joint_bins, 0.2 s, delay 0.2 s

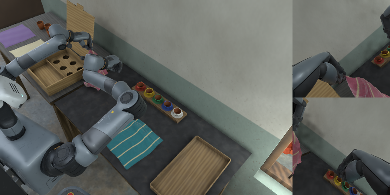R joints 105 47 -92 106 54 -74 102, 647 16 1080, 27 4 -96, 95 -16 26, 0, tips 16 44 122, 24 52 125, 6 50 124, -13 51 121. L joints 54 63 -31 99 63 -62 22, 706 232 1104, 28 -10 -95, -90 33 -30, 0, tips 16 -41 124, 24 -50 125, 6 -46 124, -13 -47 121. Torso joints 601. Base. Camera -137 -661 1945, 59 35 -73, 52 -86 0

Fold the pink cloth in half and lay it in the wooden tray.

130 125 127 125 129 122 128 1 128 128 128 128 128 128 128 128 128 128 128 128 128 127 127 129 121 126 136 0 128 128 128 128 128 128 128 128 128 128 128 128 128 128 128 128
